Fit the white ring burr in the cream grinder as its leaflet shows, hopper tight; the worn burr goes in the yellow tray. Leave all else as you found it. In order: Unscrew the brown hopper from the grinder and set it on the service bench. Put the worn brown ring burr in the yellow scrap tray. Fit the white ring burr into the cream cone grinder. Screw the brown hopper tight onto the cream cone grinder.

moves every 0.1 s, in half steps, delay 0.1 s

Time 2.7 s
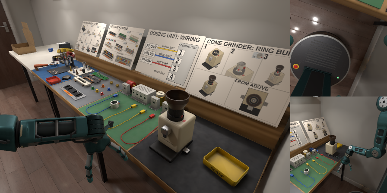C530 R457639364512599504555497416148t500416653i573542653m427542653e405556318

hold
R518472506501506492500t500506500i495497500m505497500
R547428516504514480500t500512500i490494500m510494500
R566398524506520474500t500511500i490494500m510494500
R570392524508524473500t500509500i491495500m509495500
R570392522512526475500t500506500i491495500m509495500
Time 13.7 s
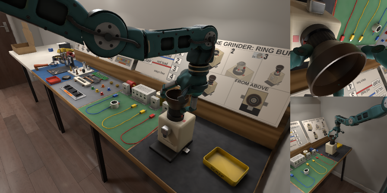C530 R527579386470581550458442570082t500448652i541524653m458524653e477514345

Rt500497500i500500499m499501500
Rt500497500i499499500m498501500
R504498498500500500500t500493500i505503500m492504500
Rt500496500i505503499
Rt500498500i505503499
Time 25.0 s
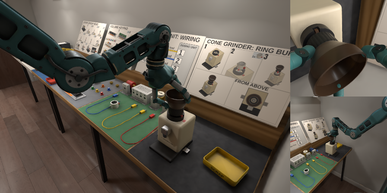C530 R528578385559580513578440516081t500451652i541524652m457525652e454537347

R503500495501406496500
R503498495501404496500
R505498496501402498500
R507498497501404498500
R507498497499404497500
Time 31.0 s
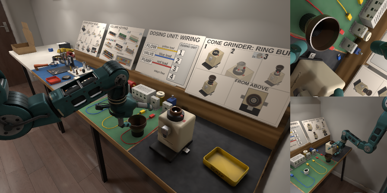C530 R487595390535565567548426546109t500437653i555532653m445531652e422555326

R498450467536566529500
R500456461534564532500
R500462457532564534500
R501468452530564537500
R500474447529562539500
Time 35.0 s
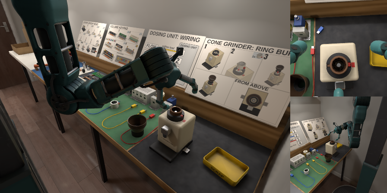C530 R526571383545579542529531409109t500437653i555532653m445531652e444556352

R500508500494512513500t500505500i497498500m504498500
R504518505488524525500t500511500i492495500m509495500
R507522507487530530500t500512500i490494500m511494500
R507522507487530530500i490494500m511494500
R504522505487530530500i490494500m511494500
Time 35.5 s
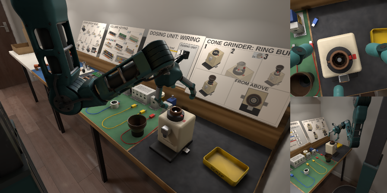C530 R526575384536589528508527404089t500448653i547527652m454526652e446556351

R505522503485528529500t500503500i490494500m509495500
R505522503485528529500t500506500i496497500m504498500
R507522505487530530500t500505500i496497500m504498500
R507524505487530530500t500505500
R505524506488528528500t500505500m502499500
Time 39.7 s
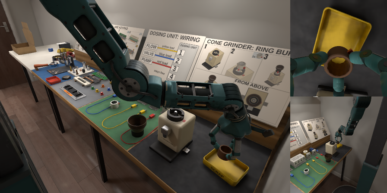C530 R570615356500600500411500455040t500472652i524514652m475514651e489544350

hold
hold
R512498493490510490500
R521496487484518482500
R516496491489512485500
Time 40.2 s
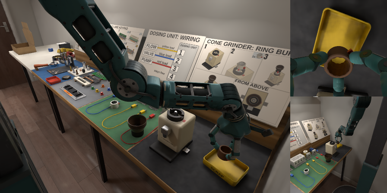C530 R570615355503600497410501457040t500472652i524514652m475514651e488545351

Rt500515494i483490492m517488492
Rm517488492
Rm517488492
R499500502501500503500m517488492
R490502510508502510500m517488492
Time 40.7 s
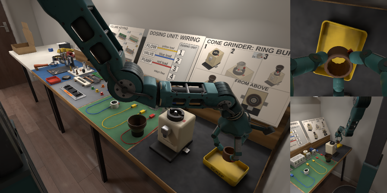C530 R573614354509599492408505462040t500472652i524514652m475514651e486546352

R484504520515502517500m517488492
R487504515513500513500m517488492
Rm517488492
Rm517488492
R500498500m517488492
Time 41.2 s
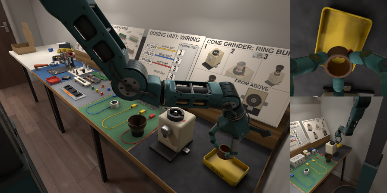C530 R570615357500600500407500462040t500472652i524514652m475514651e489545351

R501498498498500499500m517488492
R508496491491500492500m517488492
R513496485484500484500m517488492
R510496490487500487500m517488492
R502498497495500494500m517488492
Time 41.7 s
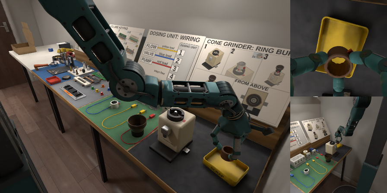C530 R572615355507599492407504462040t500472652i524514652m475514651e487546352

Rm517488492
Rm517488492
R500504500m517488492
R500524500m517488492
R500544500i482489491m517488492
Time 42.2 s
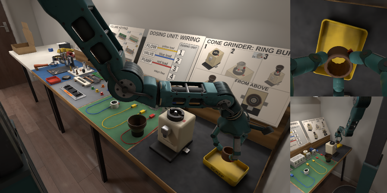C530 R572615355509599491408505462040t500472652i524514652m475514651e486546352

R500548500i482489491m517488492
R500542500i483489492m517488492
R500530500m517488492
R500520500m517488492
R498510499m517488492
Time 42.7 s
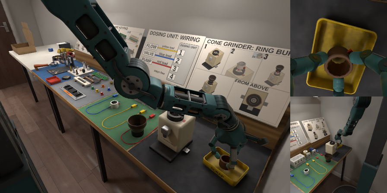C530 R572626355508599491407504462040t500472652i524514652m475514651e490544352

Rm517488492
Rm517488492
Rm517488492
Rt500511495i487492494m513490494
Rt500504499i495497499m505497499
Rt500499500i501500500m499500500
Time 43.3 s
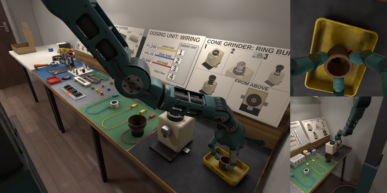C530 R572627354508599491408505462040t500472652i524514652m475514651e491543352

Rt500499500
Rt500498500i501501500m499501500
Rt500498500i502501500m498501500
Rt500494500i505503500m495503500
Rt500493500i507504500m494504500
hold
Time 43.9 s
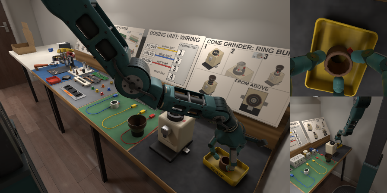C530 R572627354509599491408505462048t500467652i528516652m472516652e491543352

hold
R501496503
R500472507
R499448519503498499500
R503450556509496501500
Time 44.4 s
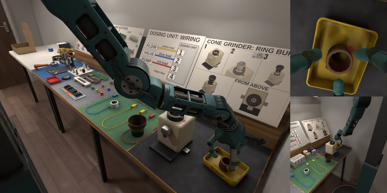C530 R572624355509599492408505462060t500462652i533519652m467519652e489544352

R507466592515492503500
R506478615517488504500
R500482621514484505500
R487480622509478501500
R472478616506472499500
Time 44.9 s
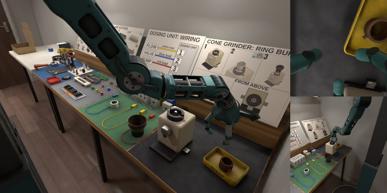C530 R573615379507600503411507455060t500462652i533519652m467519652e490543359

R453476611499464494500
R437474603494458491500
R421476591490452486500
R409478581490448483500
R398480568491446482500
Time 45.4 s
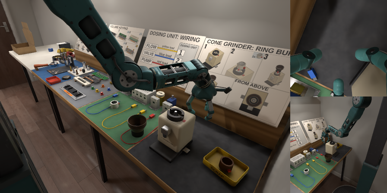C530 R560609408512599503433510427060t500462652i533519652m467519652e481547367

R393482558494446481500
R389488550498446482500
R387492549504448483500
R389494550509452487500
R390498551511454491500
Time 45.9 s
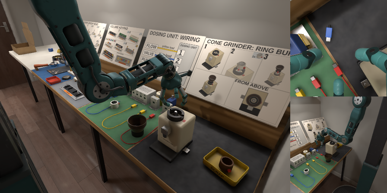C530 R531604424528596508478515404060t500462652i533519652m467519652e459554362

R389502553516458494500
R391506554518462498500
R391508554519464501500
R392510555517466504500
R394512553515470506500
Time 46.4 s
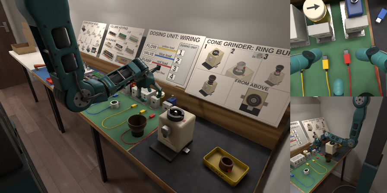C530 R502605439526591531516528405060t500462652i533519652m467519652e447556354

R394514553514474507500
R390518551510474510500
R390516551506474509500
R390514548504474508500
R394514542503476507500
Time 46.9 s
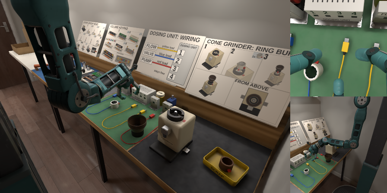C530 R472608453511589545538538416060t500462652i533519652m467519652e446556352

R433510524501484506500
hold
R500500500
hold
R501502503499500502500t500497500i503502500m497502500
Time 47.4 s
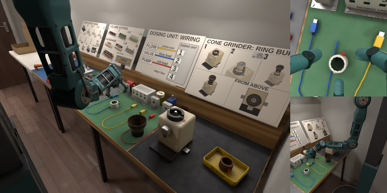C530 R457610459503588547547540421060t500462652i533519652m467519652e446556355

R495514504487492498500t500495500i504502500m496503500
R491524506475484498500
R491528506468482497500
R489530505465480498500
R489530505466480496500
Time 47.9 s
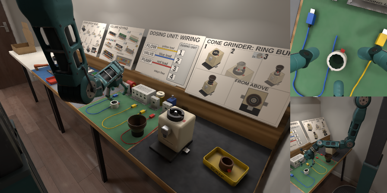C530 R455614460501594533554527421069t500457652i537521652m463521652e448555363

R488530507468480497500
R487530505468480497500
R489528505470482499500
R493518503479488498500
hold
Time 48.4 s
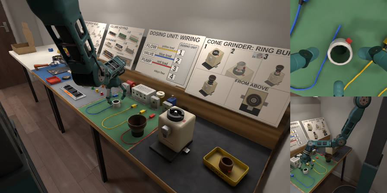C530 R452623460500600503569503427069t500457652i537521652m463521652e452550382

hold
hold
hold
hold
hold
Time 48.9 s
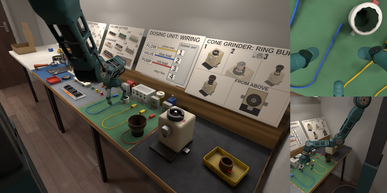C530 R452624460500600500570500429069t500457652i537521652m463521652e452549385

R495488497
R490476490504498501500
R492470487524492497500
R498470484546486493500
R503466485557482491500
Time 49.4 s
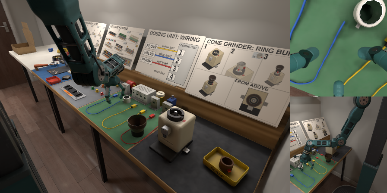C530 R451620459501600507572504431069t500457652i537521652m463521652e451552378

R505466489560482490500
R504468491560482490500
R506472492556484489500
R505482496536490493500
hold
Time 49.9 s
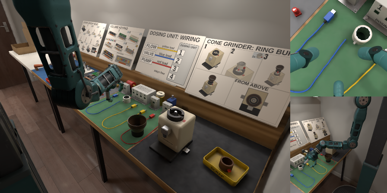C530 R451610457504582556583529452069t500457652i537521652m463521652e446556354

hold
R500502500
R503504502499504502500t500502500i498499500m502499500
R519516518486526510500
R536528536476550518500t500507499i491495498m509495499
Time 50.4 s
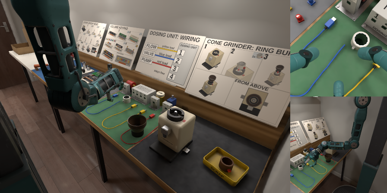C530 R452610457504579561583531454069t500457652i537521652m463521652e446556352

R545534548474562524500t500503500i498499500m503498500
R547536549479564527500t500506499i493496499m507496499
R543534546486562527500t500499501i502501501m498501501
R539534539491556523500
R527532528495538514500
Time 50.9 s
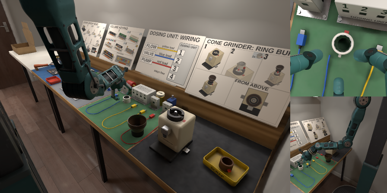C530 R463619468511591540541532415054t500464652i530517652m470518652e449555368

R515530517498518506500
R508528513
R505528511
R505528511
R503526509
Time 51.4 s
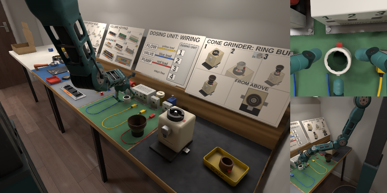C530 R468627473512593535523532408060t500461653i533519652m467519653e452552378

R503514507
hold
R500502500
hold
hold
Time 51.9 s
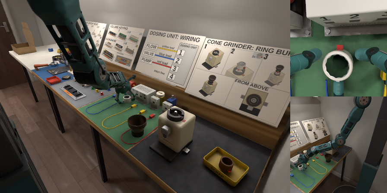C530 R468631475512593535523532408060t500461653i533519652m467519652e453550382

Rt500503500i498499500m502499500
Rt500509500i493496500m507496500
Rt500512500i490494500m510494500
Rt500512500i490494500m499501500
Rt500502499i498499499m502499499
Rt500505497i493496497m508495497
Rt500509495i488493494m515491495
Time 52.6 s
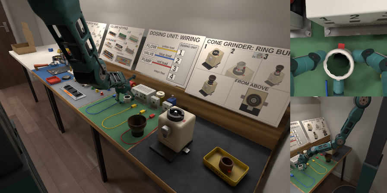C530 R468631475512593536523532408049t500469654i528516653m469518652e453550382

Rt500510496i487493495
Ri487493495
Rm508496497
R498498499
R491494496
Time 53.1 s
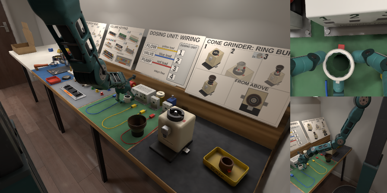C530 R468631475512593536523532408044t500470652i527516652m475515651e453550382

R484492492
R476494486
R470496484
R468498483
R466500482
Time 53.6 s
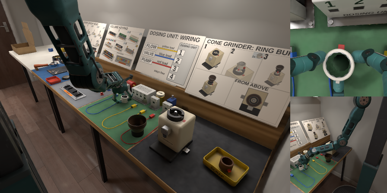C530 R463630472512593536523532408044t500470652i527516652m475515651e450552377

R468500483i488492495m507496498
R467498485i488492495
R468500483i488491495
R468500483i488491495
R473504486i488491495
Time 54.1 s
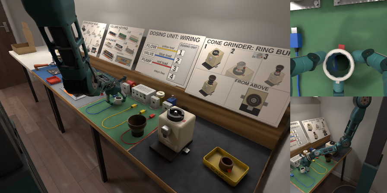C530 R454630467512593535523532408044t500470652i527516652m474515651e447554371

R482508490i489491495
R491506496i489491495
Ri489491495
R500500500i489491495
Ri489491495
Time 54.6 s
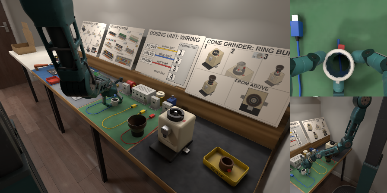C530 R450631465512593536523532408044t500470652i527516652m474515651e446554369

Rt500507497i492493496m506497498
Rt500502499i497497499m502499499
Rt500499500i501500500m499500500
Rt500499500m499501500
Rt500498500i501501500m498501500
Rt500498500i502501500m498501500
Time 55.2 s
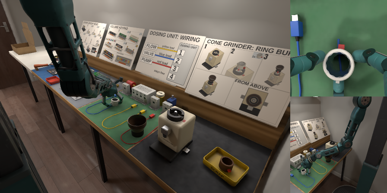C530 R450631465512593536523532408048t500468652i529517652m473516651e446554369

Rt500495500i504503500m495503500
Rt500495500
Rm496502501
hold
R500498500m498501501
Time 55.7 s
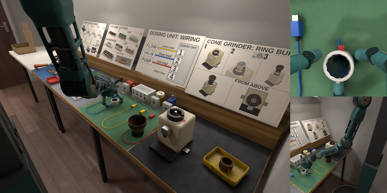C530 R450631465512593536523532408059t500462652i533519652m468519652e446554369

R497484493
R496466488500498500500
R497454483499488494500
R497450486496476488500
R500456493498460482500
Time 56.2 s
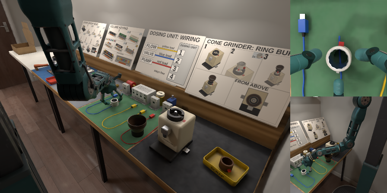C530 R450623463512593536530531410060t500462652i533519652m466519653e446555364

R504462498503446478500
R504468501510442478500
R504468501519440479500
R504468501527444482500
R504470501531450487500
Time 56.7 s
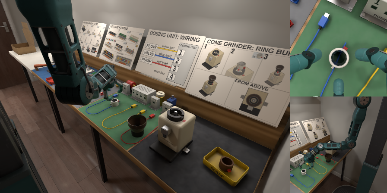C530 R450613463509586550574528438060t500462652i533519652m466519653e447556359

R503480499522470493500
R502494501
R501500503503498499500
hold
hold
